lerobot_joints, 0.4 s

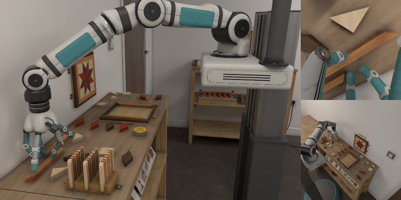R joints -33 74 49 0 57 34, 657 390 45, 0 0 -100, 100 -2 0, 32, tips 0 -24 146, 112 -36 129, 14 19 146, -14 19 147, -113 -37 129. Torso joints 844. Base. Camera 185 1080 465, 17 -94 -30, -98 -18 0
{"j1.pos": -33.0, "j2.pos": 74.4, "j3.pos": 48.9, "j4.pos": 0.2, "j5.pos": 56.5, "j6.pos": 33.8, "grip.pos": 20, "thumb_x.pos": 0.0, "thumb_y.pos": -24.2, "thumb_z.pos": 146.4, "index_x.pos": 112.4, "index_y.pos": -36.2, "index_z.pos": 129.4, "middle_x.pos": 14.1, "middle_y.pos": 19.3, "middle_z.pos": 146.5, "ring_x.pos": -14.3, "ring_y.pos": 19.3, "ring_z.pos": 147.0, "little_x.pos": -112.7, "little_y.pos": -36.5, "little_z.pos": 129.2, "t1.pos": 843.9, "forward.pos": 0.0, "left.pos": 0.0, "turn_left.pos": 0.0}

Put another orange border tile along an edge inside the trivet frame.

{"j1.pos": -33.0, "j2.pos": 77.1, "j3.pos": 47.3, "j4.pos": 0.2, "j5.pos": 55.6, "j6.pos": 33.8, "grip.pos": 20, "thumb_x.pos": 0.0, "thumb_y.pos": -24.8, "thumb_z.pos": 146.4, "index_x.pos": 112.5, "index_y.pos": -36.2, "index_z.pos": 129.3, "middle_x.pos": 14.2, "middle_y.pos": 19.3, "middle_z.pos": 146.4, "ring_x.pos": -13.9, "ring_y.pos": 18.9, "ring_z.pos": 146.6, "little_x.pos": -112.7, "little_y.pos": -37.1, "little_z.pos": 129.4, "t1.pos": 843.9, "forward.pos": -0.1, "left.pos": -0.1, "turn_left.pos": 0.0}
